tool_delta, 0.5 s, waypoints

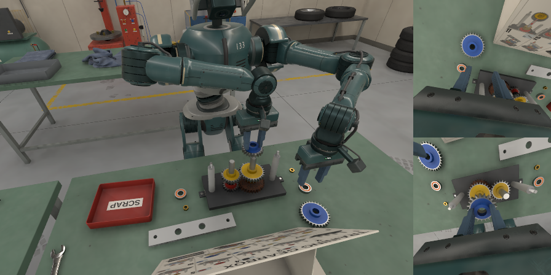R 131 438 509, 0 100 0, -98 0 -22, 34. L 282 484 401, -1 100 -1, -98 -1 -21, 47. Base. Camera 1443, -2 62 78, 100 3 0

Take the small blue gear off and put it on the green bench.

R438650498500500500466 L404638475500499500500 B500500500
